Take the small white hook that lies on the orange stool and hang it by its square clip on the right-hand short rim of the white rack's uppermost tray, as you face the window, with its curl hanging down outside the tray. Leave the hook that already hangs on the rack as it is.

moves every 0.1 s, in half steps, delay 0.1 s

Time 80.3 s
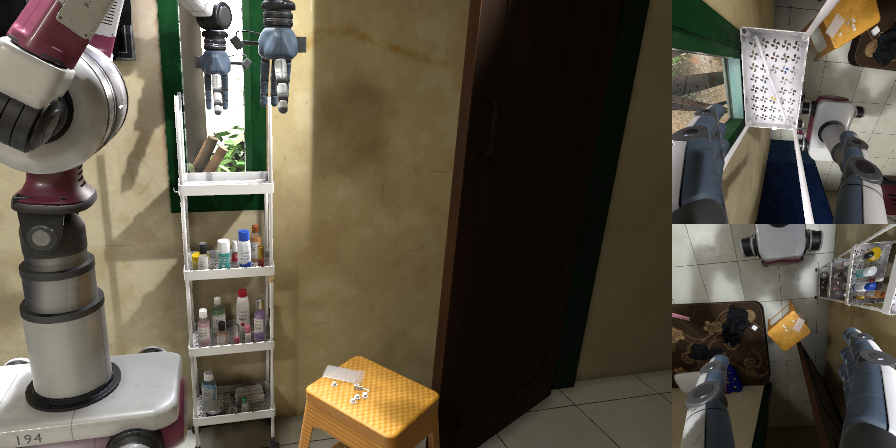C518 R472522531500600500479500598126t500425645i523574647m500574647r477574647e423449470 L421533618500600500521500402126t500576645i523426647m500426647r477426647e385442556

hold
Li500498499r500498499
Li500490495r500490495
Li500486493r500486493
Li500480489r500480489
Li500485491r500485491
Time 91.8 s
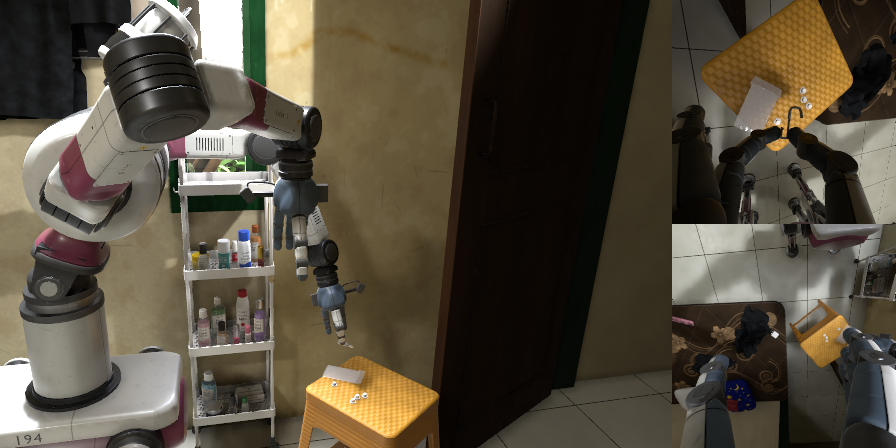C518 R484585472500600500478500598126t500425645i523574647m500574647r477574647e449509403 L510677562524594474512471405006t500513645i523411640m500490647r477411640e459553582

Lt500496498i500501500m500506497r500501500
Lt500497499i500499499m500505498r500499499
Li500498498r500498498
Li500497498r500497498
R498494499 L502494501
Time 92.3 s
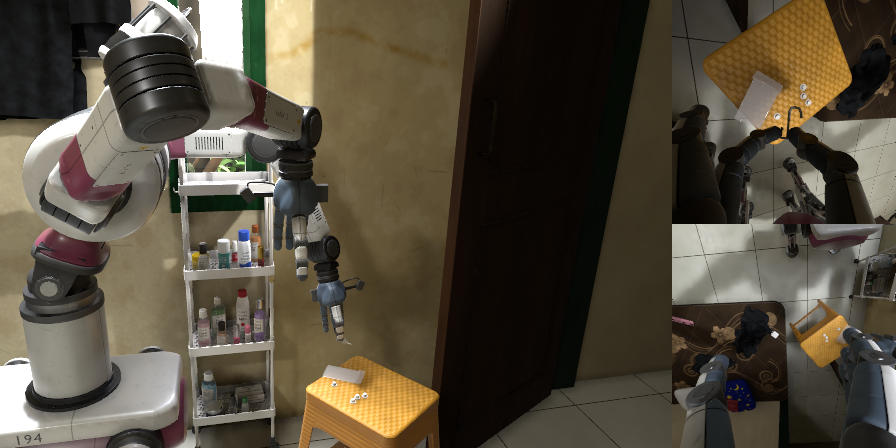C518 R485585472500600500478500598126t500425645i523574647m500574647r477574647e449509403 L509676562522594473515470406006t500513645i523413640m500489647r477413640e459551581

R497480501501500498500e485472505 L504478500e491484495
R496464500e472440516 L506458501499500497500e480472491
R496448500499500497500e462414526 L506442501500500496500e470464485
R496442500499500497500e459406534 L500440500e468462484
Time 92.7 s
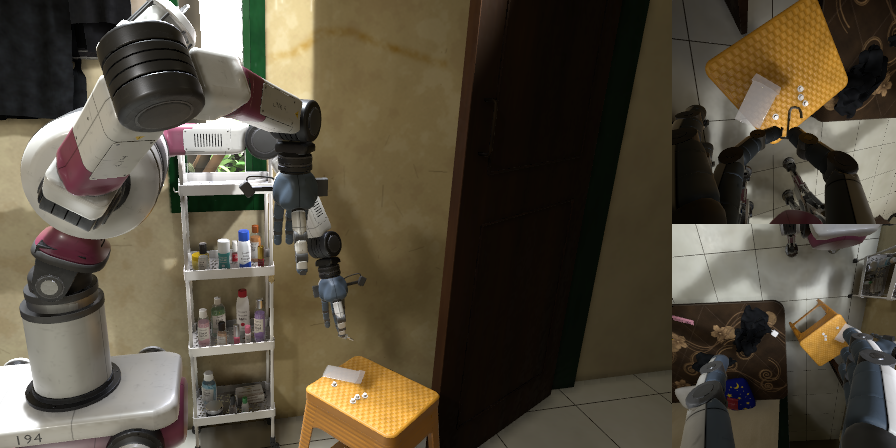C518 R484581472501600501478500598126t500425645i523574647m500574647r477574647e446504404 L510671563522594473515470406006t500513645i523411639m500489647r477411639e457547580

R500444500e462412533 L500446500e470464485
R501452498e468426530 L499454502e471472486
R501458498e475434527 L498458499e473478487
R500462500e479438527 L498462499e472482488
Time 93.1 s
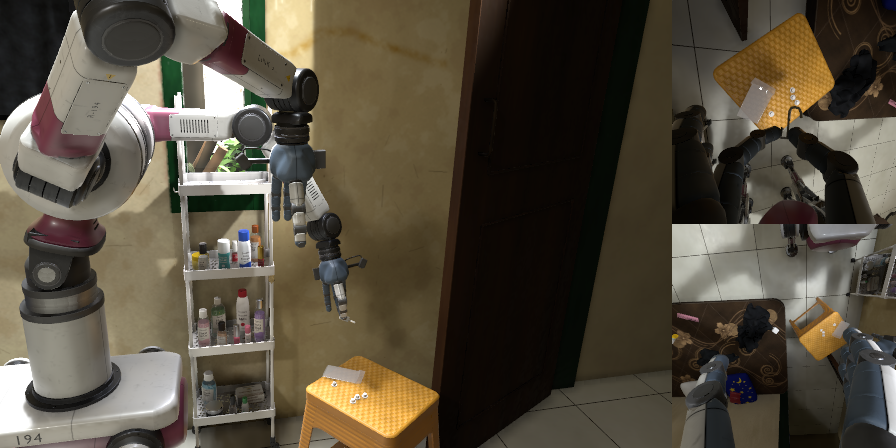C518 R484569472502600500478500598126t500425645i523574647m500574647r477574647e438486411 L511659563523594473514470406006t500513645i523411639m500489647r477411639e451539577

R502462501e482440527 L498464499e474484489
R502462501e482442527 L498466499e473486491
R502462501e484444528 L498466499e475488492
R502464501499500502500e486444529 L498466499499500502500e475488495
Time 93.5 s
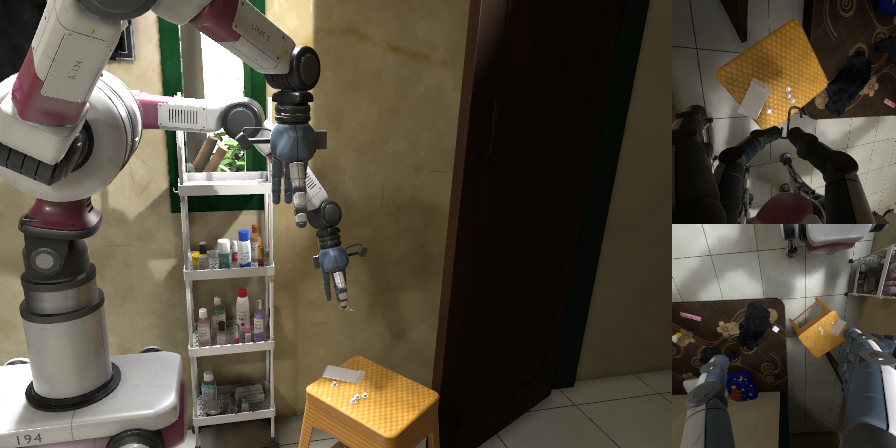C518 R484561472502600500479500598126t500425645i523574647m500574647r477574647e434473416 L510651563523594473514470406006t500513645i523411639m500489647r477411639e445536574

R502466501e487446530 L496466500e477488496
R503470499501500503500e489446531 L496472500501500503500e476494497
R503478499e493452531 L497482498e477506500
R502494501e496470526 L496498500e486510501
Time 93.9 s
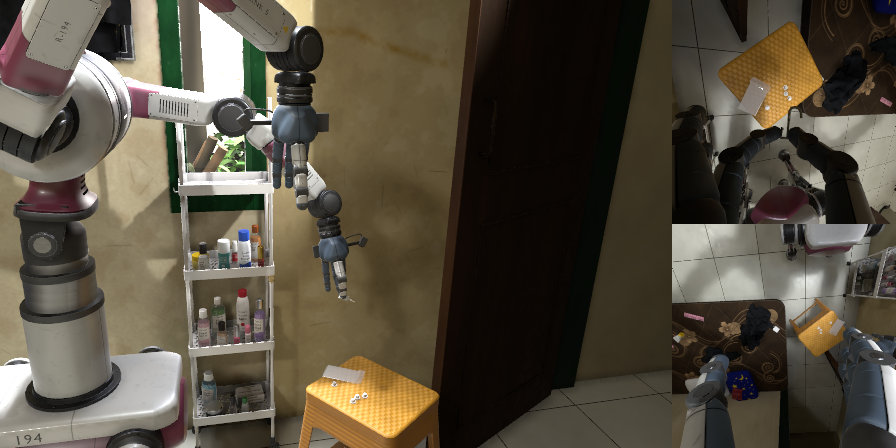C518 R484553472501600500479500598126t500425645i523574647m500574647r477574647e432461422 L510644563522594473515470406006t500513645i523411639m500489647r477411639e440533573

hold
hold
R501496498500500500500 L504496500500500500500
hold
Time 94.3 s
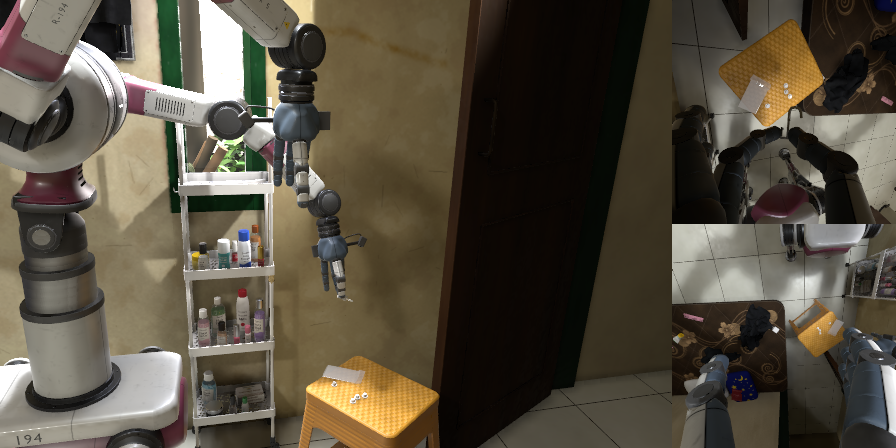C518 R485553473500600500478500598126t500425645i523574647m500574647r477574647e432458426 L509644562521594473515470406006t500513645i523411639m500489647r477411639e438535573

L500498500
L502498504499496502500
L506496510497488505500
L508496521493478508500
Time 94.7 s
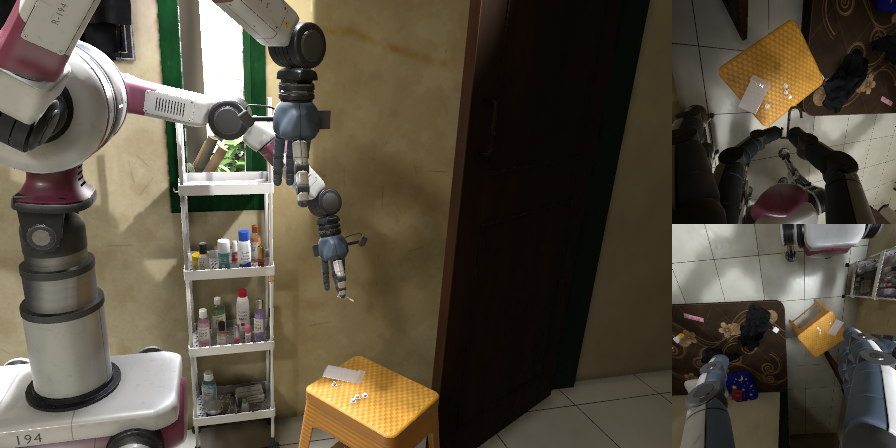C518 R485553472500600500478500598126t500425645i523574647m500574647r477574647e432458426 L509644563521594473516470406006t500513645i523411639m500489647r477411639e438535573

L512494528492470509500
L511492529493466512500
L509490528493464512500
L506490529493464512500
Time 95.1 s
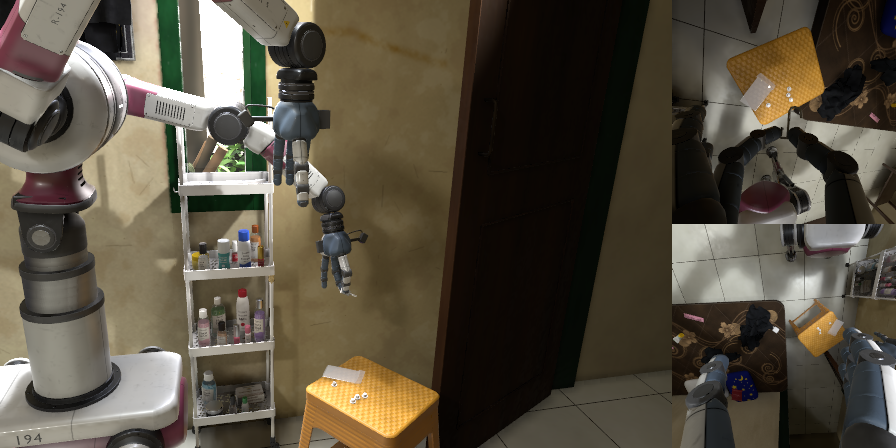C518 R485553472500600500478500598126t500425645i523574647m500574647r477574647e431458426 L511643568520594473536467413006t500513645i523411639m500489647r477411639e438539576

L505492531496462511500t500496499m500506498r500499500
L503492530497462510500m500507497r500500501
L503490527498462508500t500495498i500502501m500508497r500502502
L503490527499462509500t500494498i500504502m500509497r500502501
